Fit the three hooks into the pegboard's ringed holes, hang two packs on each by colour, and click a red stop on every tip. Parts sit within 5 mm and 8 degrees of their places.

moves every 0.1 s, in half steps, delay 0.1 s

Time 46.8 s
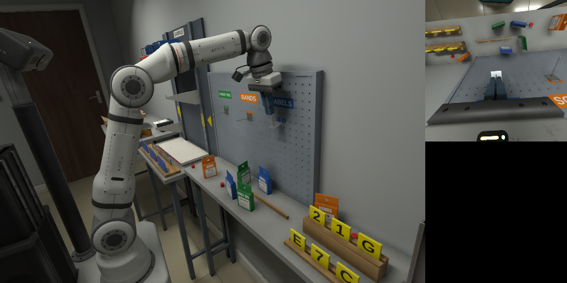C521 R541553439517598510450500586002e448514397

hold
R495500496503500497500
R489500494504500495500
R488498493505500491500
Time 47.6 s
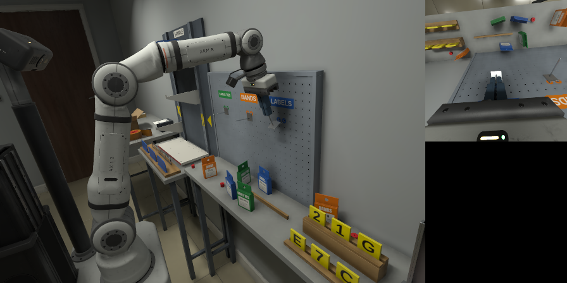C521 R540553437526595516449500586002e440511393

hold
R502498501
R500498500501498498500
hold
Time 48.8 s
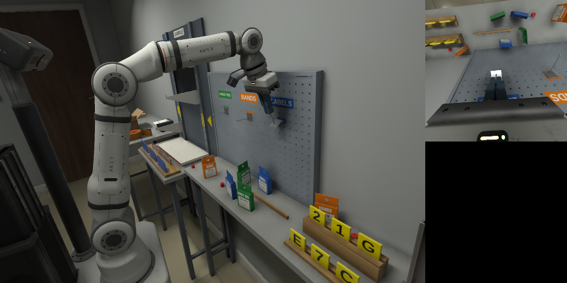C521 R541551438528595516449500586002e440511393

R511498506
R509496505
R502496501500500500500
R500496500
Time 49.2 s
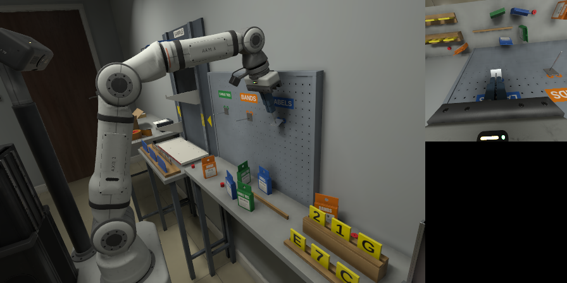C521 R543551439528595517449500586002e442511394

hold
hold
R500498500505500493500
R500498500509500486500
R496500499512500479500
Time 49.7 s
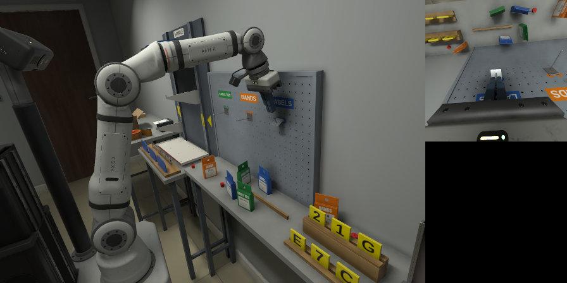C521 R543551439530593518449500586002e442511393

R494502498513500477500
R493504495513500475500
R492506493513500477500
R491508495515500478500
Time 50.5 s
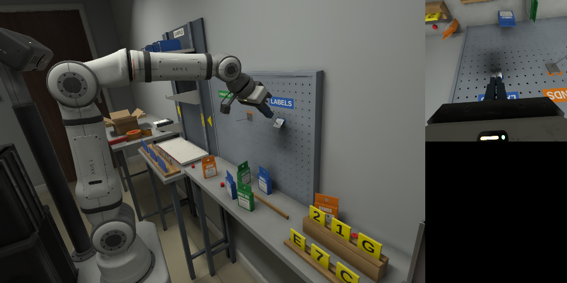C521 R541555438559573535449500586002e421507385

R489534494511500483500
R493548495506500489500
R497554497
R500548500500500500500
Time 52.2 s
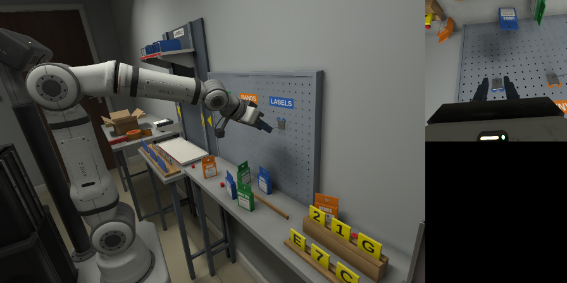C521 R536564435567563540449499586038e413507382

R460558500493504514540
R462594518489506524538
R467612537485508529500
R481618553483508530500
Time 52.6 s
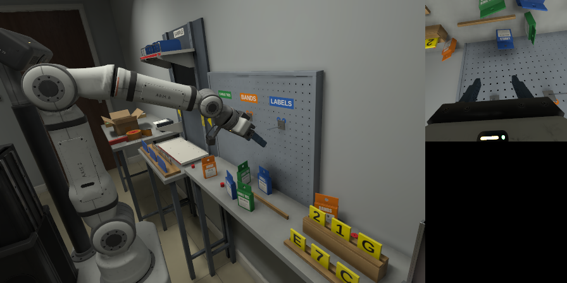C521 R528578437560573533452499588074e411507381

R494614557484508526500
R506600549488506521500
R510584536495504515500
R513558522497502508500
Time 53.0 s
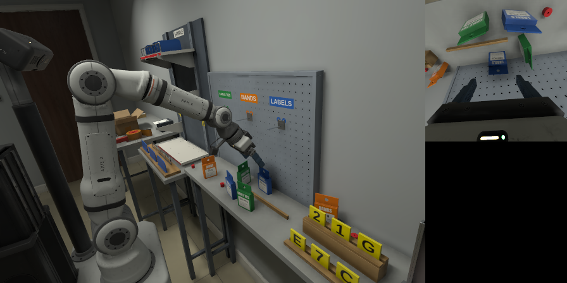C521 R528603449546586522457500590090e431509392

R511534510
R505514504
hold
hold
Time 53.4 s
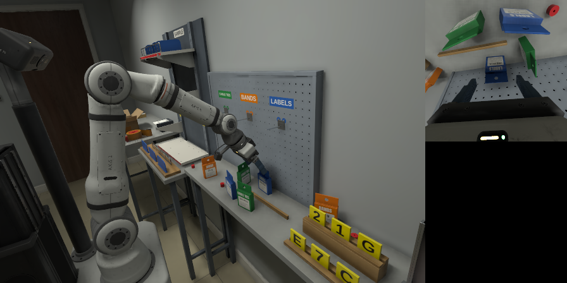C521 R529608450546586521457500590090e435510395

R506510502500502500497
R511522504
R518540509
R522548510501500503497
R522548510
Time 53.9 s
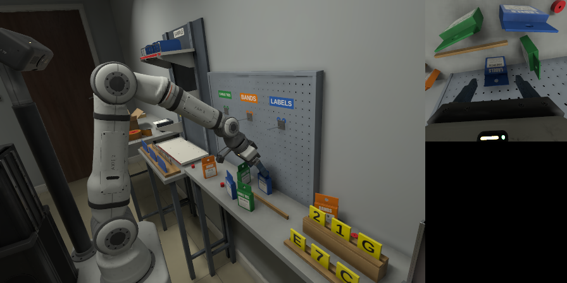C521 R532614451546587521458500591084e441512399

R519538507500500500497
R513524505
R509516503
R506512502
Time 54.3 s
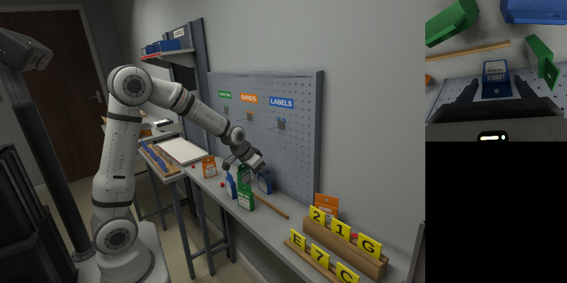C521 R535620453545587521458500591081e446514401

R504508501500500500497
hold
R500500500500500500497
hold
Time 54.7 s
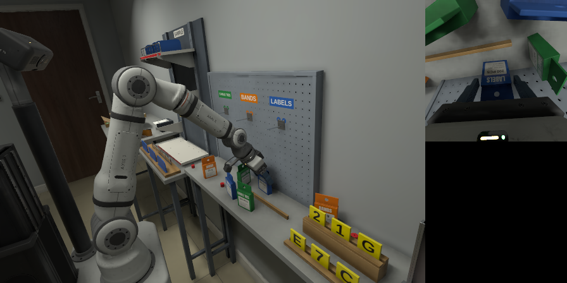C521 R536622453545587521458500591078e448514402

R500500500500500500497
hold
R500500500500500500497
hold
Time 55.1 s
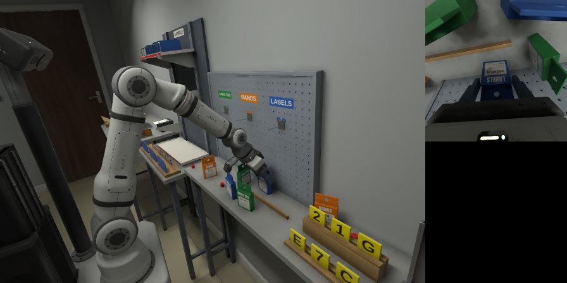C521 R536622453545587521458500591072e448514402

R500500500500500500497
hold
R500498500500500500497
hold
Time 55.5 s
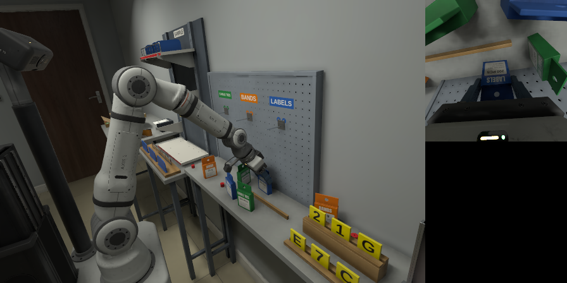C521 R537623453545587521458500591066e448514402

R500500500500500500497
R500500500
R500498500
R498484499
R497468497
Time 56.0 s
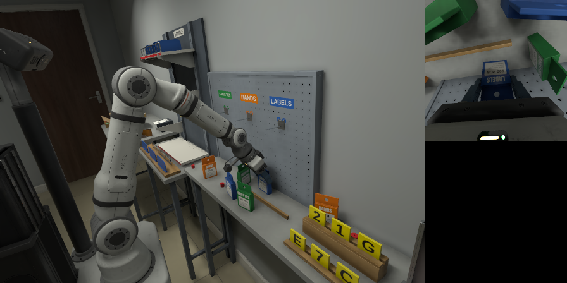C521 R537622453545587521458500591063e448514402

R492438487
R487414472500498500500
R478394454500494500500
R474388442499492502500
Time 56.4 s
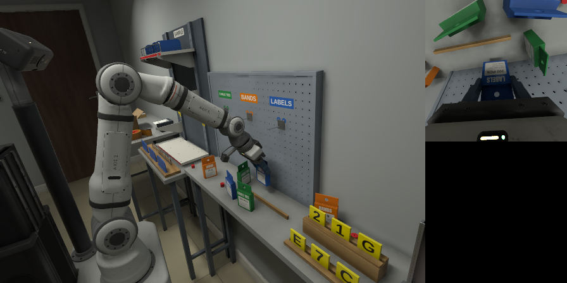C521 R534608449545587521457500590063e440511397

R478386437499492502500
R484388439499492502500
R495398449500492500500
R504412465501492498500
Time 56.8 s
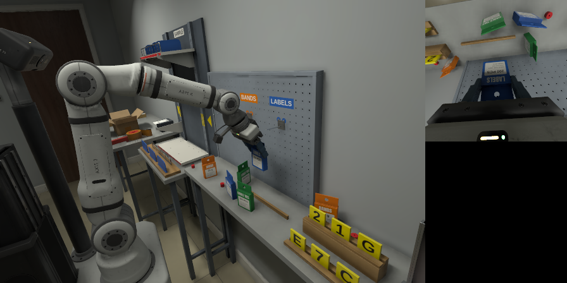C521 R530584436543587524452500588063e425508387

R514442486501496498500
R518468498501498498500
R514488503
R506496502
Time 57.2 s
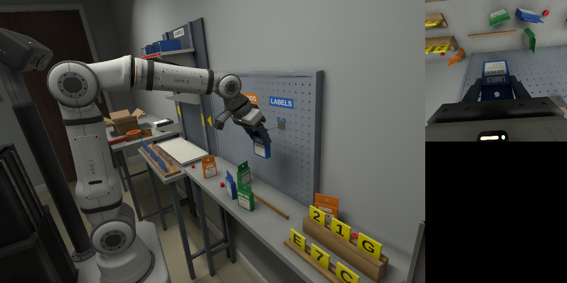C521 R533573433543587526449500586063e422507385

hold
hold
R512502507501500498500
R525502513
R536504519
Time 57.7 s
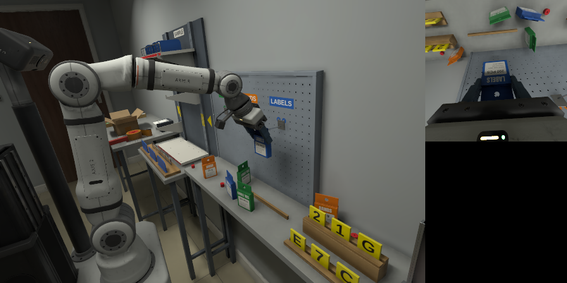C521 R535573434544586526449500586063e425508386

R541504523
R542504524
R541504523
R532504518
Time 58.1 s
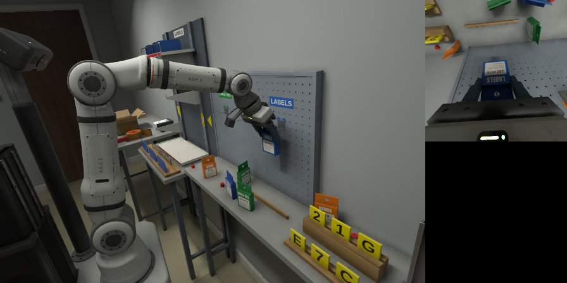C521 R542574439543586526449500586063e431509389

R521504512
R514504507
R509502505
hold
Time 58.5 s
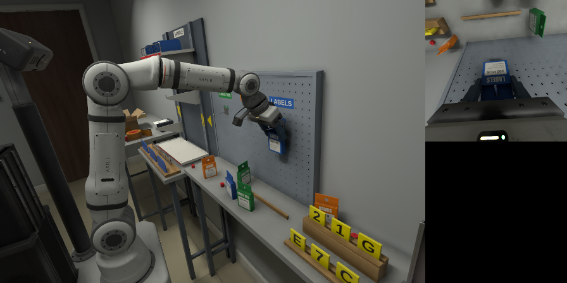C521 R547575442544586526449500586063e437510391

hold
hold
R500500500500500500513
hold
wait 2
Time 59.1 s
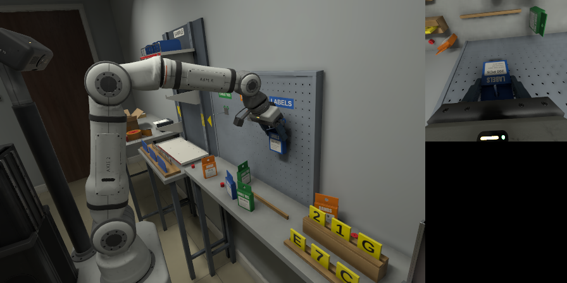C521 R548575442544586526449500586063e437510392

hold
hold
R495496496
R484488490
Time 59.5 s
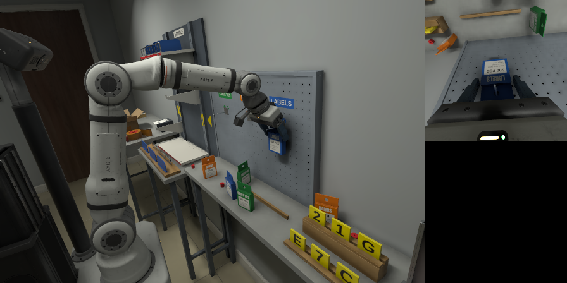C521 R548575442544586526449500586076e437510392

R472482483500500500514
R461480477
R448496473500498500500
R431524468500494500500
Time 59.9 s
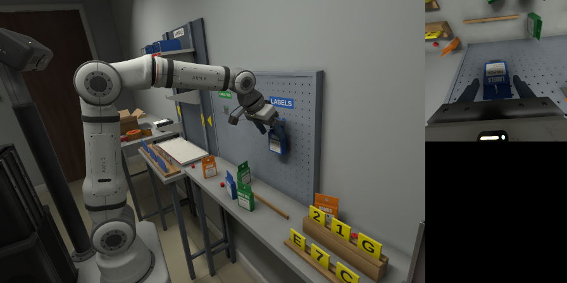C521 R541572438544586526449500586086e429508388

R419554466500488500500
R411576464499486502500
R411588464499484502500
R415594465499484502500
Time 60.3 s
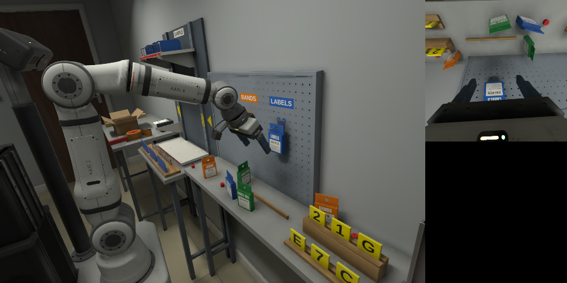C521 R526582432542586529443500582090e418507384

R425592471499486502500
R440584478499490502500
R460566488500492500500
R479546494
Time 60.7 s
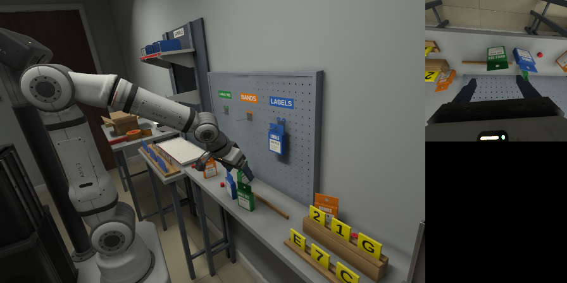C521 R511601425538586533435500576090e410507381

R494526500497498501500
R500510500
R500502500
hold
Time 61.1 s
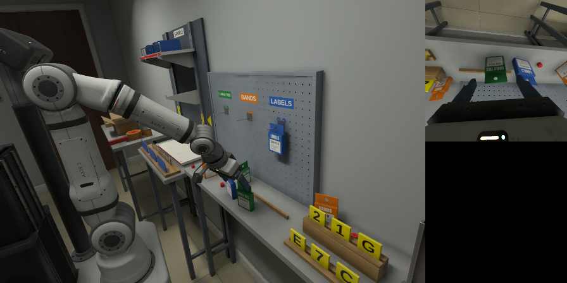C521 R508608425537587533433500574090e411507382

hold
R505510504500500500497
R510522508
R517538512
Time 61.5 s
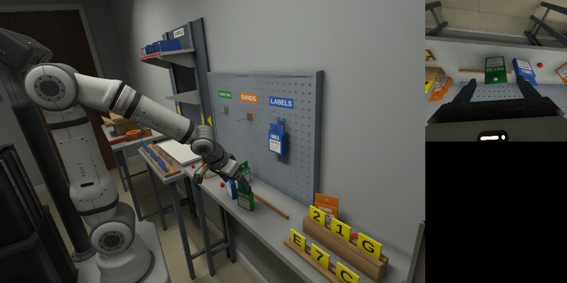C521 R509609425537587533433500574090e412507382

R520548516502498501500
R520546516502498501497
R517538512
R512526509501500498497
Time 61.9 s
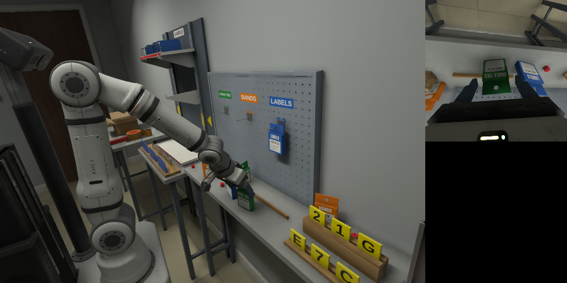C521 R513619428536587534432499574084e423507385

R509518505
R505510504500500500497
R501506503
R502504501500500500497
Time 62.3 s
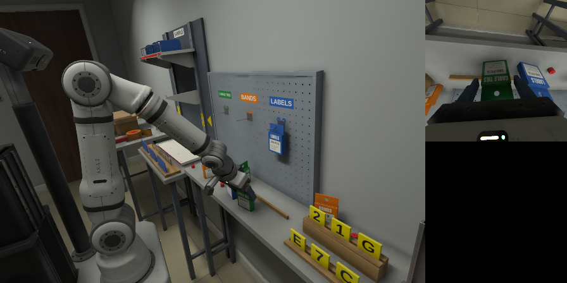C521 R514622430537586534432500574078e428508387

R500502500
R500500500500500500497
hold
R500500500500500500497
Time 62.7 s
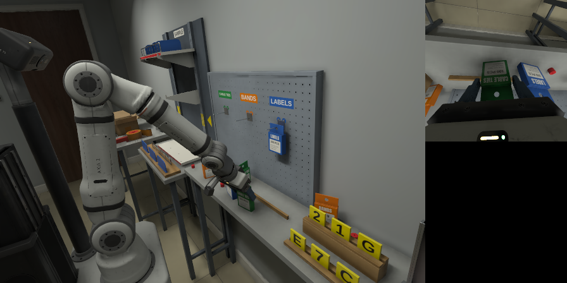C521 R514623430537586534432500574072e429508387

hold
R500500500500500500497
hold
R500498500500500500497
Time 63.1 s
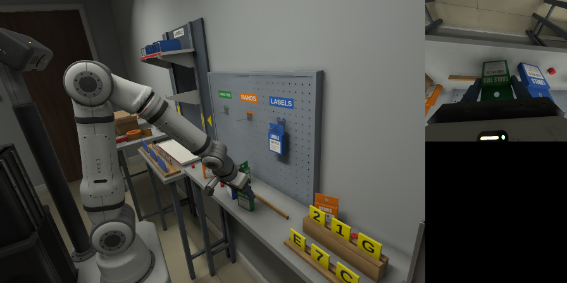C521 R514623430537586534432500574066e429508387

hold
R500500500500500500497
R500500500
hold
R500496500
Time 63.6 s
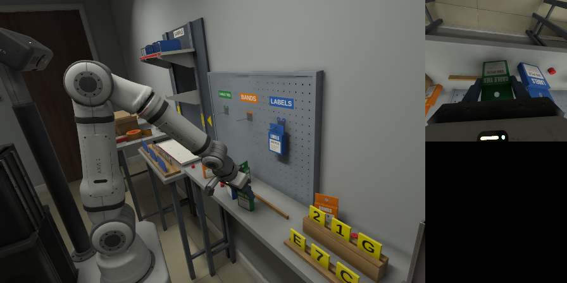C521 R514623430537587534432500574063e429508387

R500486500
R496470501
R479444499499502502500
R461424503498504506500
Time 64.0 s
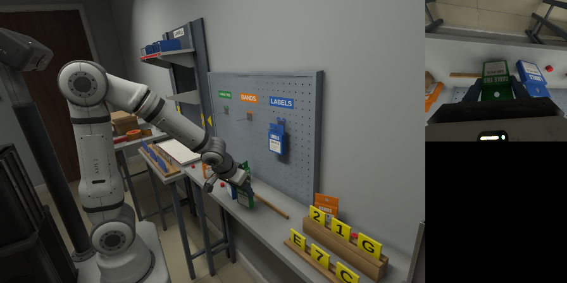C521 R514618430537587534433499574063e426508387

R441412521497506508500
R433412544495508507500
R434420570496510505500
R444430590499510502500
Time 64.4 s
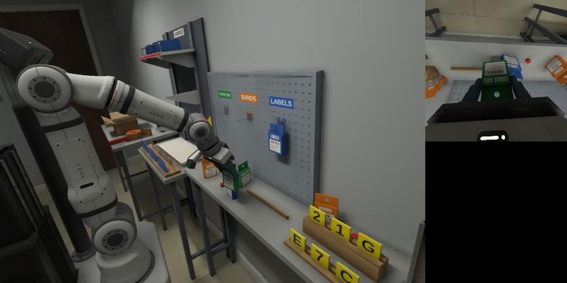C521 R501600436535589530436499577063e409507380

R455442607502510501500
R461450618502508501500
R468456624501508498500
R475460627501506496500
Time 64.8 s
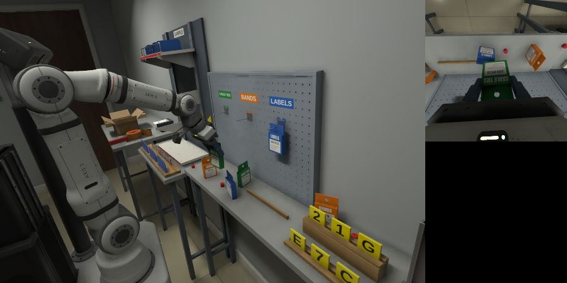C521 R492588458537589527442499582063e409508376

R479464629503506497500
R483466628503506497500
R487466629503506497500
R492464627503504497500
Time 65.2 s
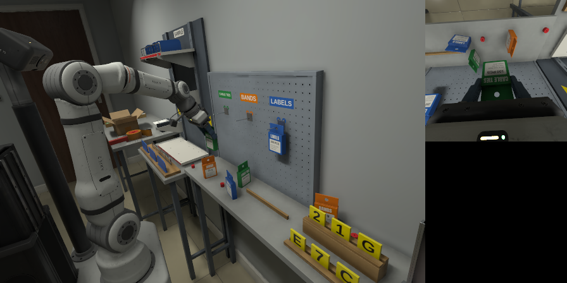C521 R487579488541587526447500585063e421508392

R498468612503504497500
R503474591503502497500
R509482563
R510490536503500499500
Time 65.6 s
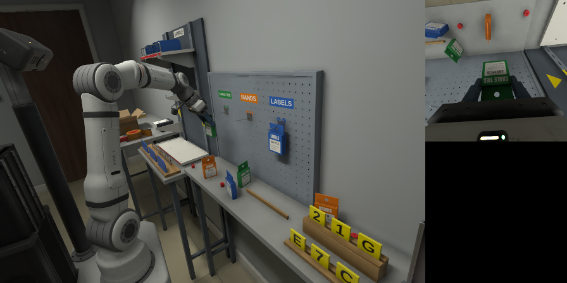C521 R487574506543586526449499586063e425510404

R507496515
R503498503
hold
hold
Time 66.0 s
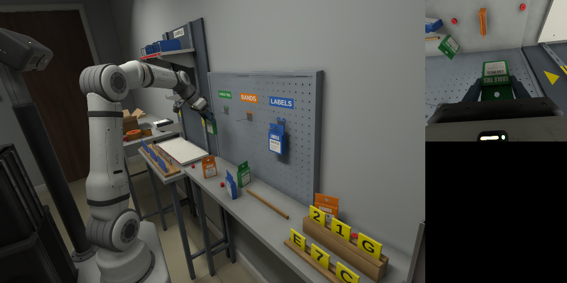C521 R488573509544586527449499586063e427511409

R511500506
R525500513498500499500
R536502519
R541504521
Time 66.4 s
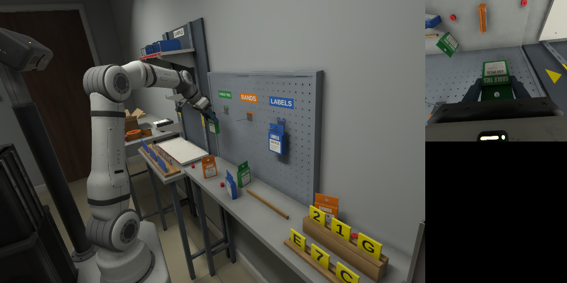C521 R491573511544586526449500586063e428512410

R543504522
R541504523
R529504519
R521502512
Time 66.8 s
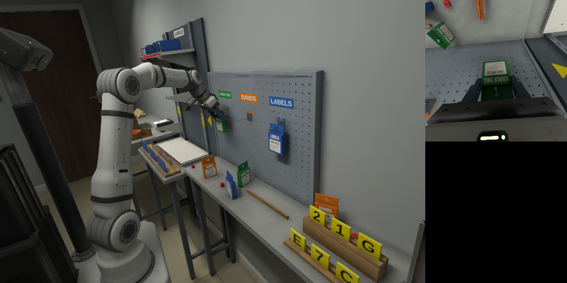C521 R500574516544586526449500586063e433515417

R514502507
R511502506
R505502504
hold
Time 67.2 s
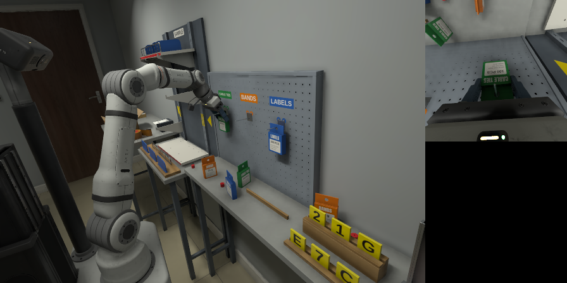C521 R503575518544586526449500586063e435516420

hold
R498500499500500500513
hold
hold
hold
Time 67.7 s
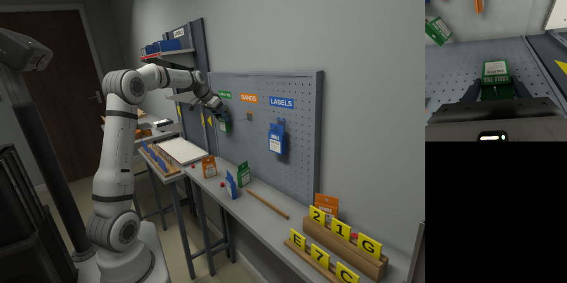C521 R503575518544586526449500586072e435516420

R499498497
R489492494
R479486488500502500514
R469482480
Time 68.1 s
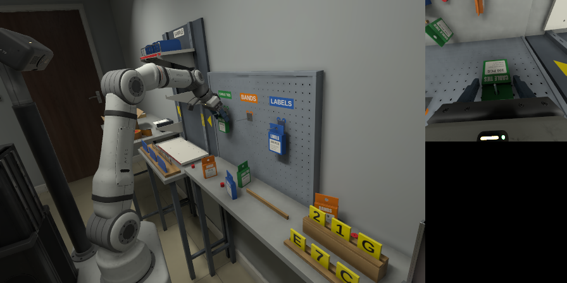C521 R501574517544586526449500586080e434516419

R463486472499504502500
R458506451496516505500
R458532429495534507500
R471550411497554509500
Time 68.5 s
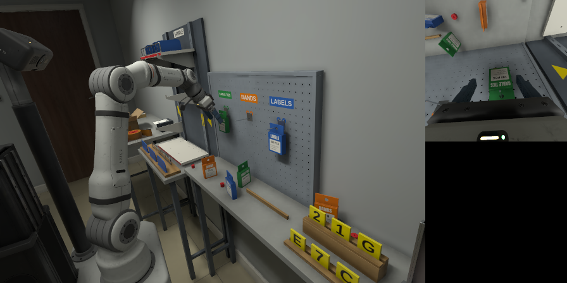C521 R492575506544588519461500592090e429512411

R489556400498572512500
R518556404498584510500
R540552414498590506500
R559550426496590499500
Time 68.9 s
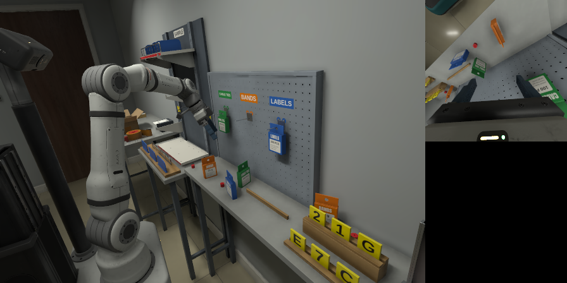C521 R493585489542591497509499600090e428511409

R569550438494586494500
R568550452495574492500
R559546466493556491500
R539536480495534492500
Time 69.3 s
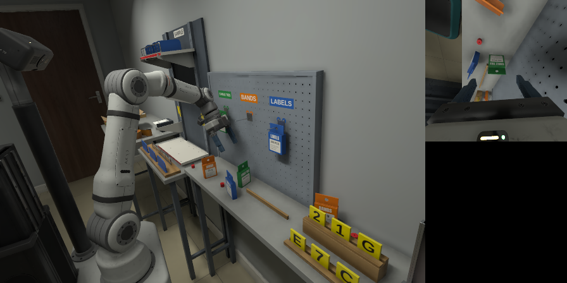C521 R507596477536589471562500578090e438516418

R523526489498518495500
R510512495499506497500
R503504499
hold
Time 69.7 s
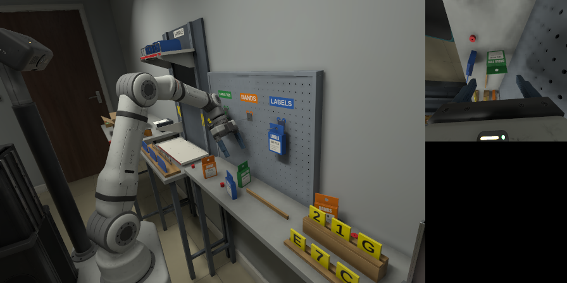C521 R512600475535587464571500570090e443519423

hold
R503514497500500500497
R507530492
R514556486
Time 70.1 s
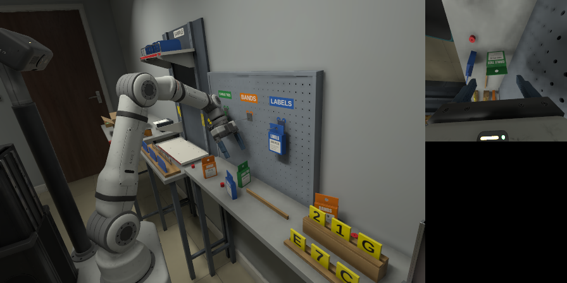C521 R512602475535587464571500570087e443519423

R519574483500502500497
R519574483
R514560486500500500497
R508540490
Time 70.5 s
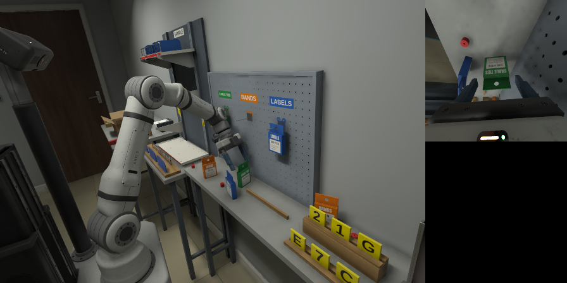C521 R516617471535587464572500569081e447522426

R506528494500500500497
R505516498
R503510497500500500497
R501504498
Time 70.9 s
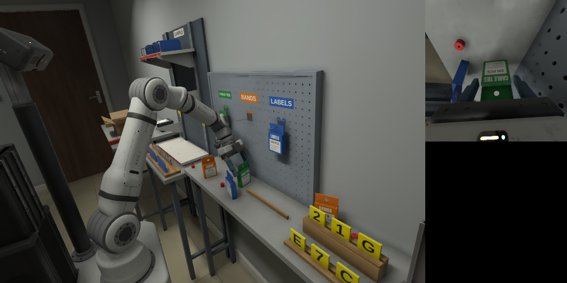C521 R517622470535587464572500569075e449524427

R500500500500500500497
hold
R500500500500500500497
hold
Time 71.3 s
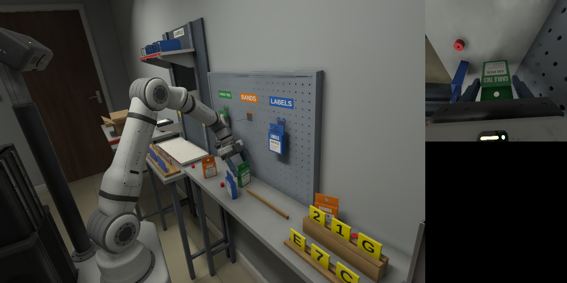C521 R517622470535587464572500569069e450524427

R500500500500500500497
hold
R500498500500500500497
hold
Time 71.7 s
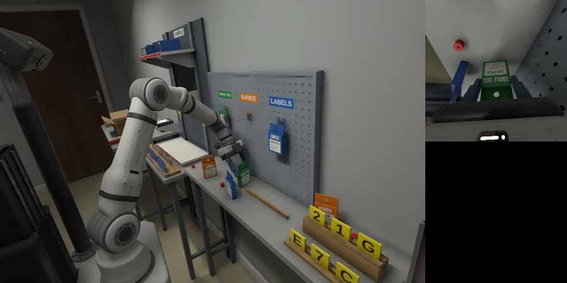C521 R517623470535587464572500570064e450524427

R500500500500500500497
hold
R498498499
R498486499
R497472501502498501500
R489456507504488499500
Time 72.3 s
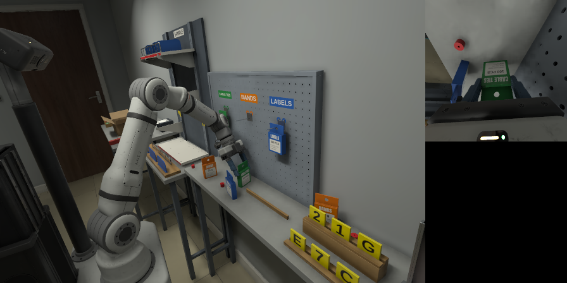C521 R517622470535587464572501570063e449524427

R476442515508474501500
R456426529511456500500
R443416541511440500500
R436416553509430499500
